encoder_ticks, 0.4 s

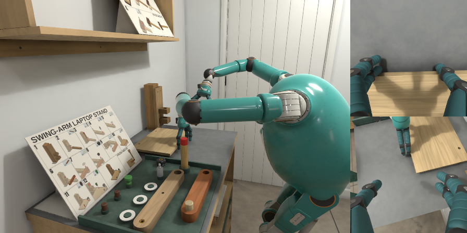R joints 117 71 -94 100 131 -51 45, 520 -89 160, 6 59 -81, 100 -10 0, 104, tips 0 -61 145, 12 60 147, -12 60 147. L joints 96 50 -72 92 88 -87 -27, 524 122 30, 0 0 -100, -2 100 0, 104, tips 0 61 145, 12 -59 147, -12 -60 147. Torso joints 437. Base. Camera 39 1124 510, 45 -85 -29, -89 -46 -3
3383,2854,978,3183,3542,1466,2565,104,0,-61,145,12,60,147,-12,60,147,3138,2619,1232,3092,3044,1054,1746,104,0,61,145,12,-59,147,-12,-60,147,437,0,0,2048

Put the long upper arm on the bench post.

3346,2932,1025,3242,3597,1510,2536,104,0,-61,145,12,60,146,-12,60,146,3153,2563,1236,2920,3039,1050,1630,104,0,61,146,12,-60,147,-12,-61,147,437,0,0,2048
